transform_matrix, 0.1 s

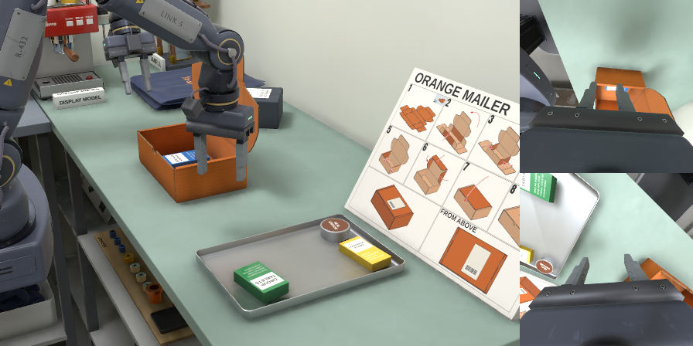R 454 -253 121, 0 0 -100, -64 77 0, 65. L 448 201 150, 0 -42 -91, 100 0 0, 35. Base. Camera 4 -1289 625, 41 81 -41, 89 -45 0
right matrix: -0.767 -0.641 0.000 0.454 -0.641 0.767 0.002 -0.253 -0.002 0.002 -1.000 0.121; gripper: 0.065
left matrix: -0.001 1.000 -0.005 0.448 0.906 -0.001 -0.423 0.201 -0.423 -0.004 -0.906 0.150; gripper: 0.035
base: 0.000 0.000 0.000

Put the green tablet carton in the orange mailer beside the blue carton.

right matrix: -0.572 -0.820 0.003 0.447 -0.820 0.572 0.000 -0.300 -0.002 -0.003 -1.000 0.121
left matrix: -0.001 1.000 -0.005 0.448 0.906 -0.001 -0.422 0.201 -0.422 -0.005 -0.906 0.150
